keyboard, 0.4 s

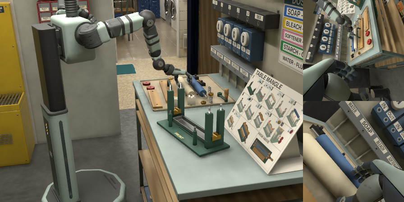R 168 697 1982, 34 94 6, 92 -34 17, 53, tips 12 7 105, 18 72 105, 3 72 105, -10 72 102. L -327 497 2348, 29 92 27, -81 8 59, 40, tips 12 -13 104, 18 -66 106, 4 -65 105, -11 -66 102. Base. Camera 1605, -1 38 93, 100 3 0

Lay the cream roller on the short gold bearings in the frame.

R> d5 f16 w1 x1 index 0 -1 0
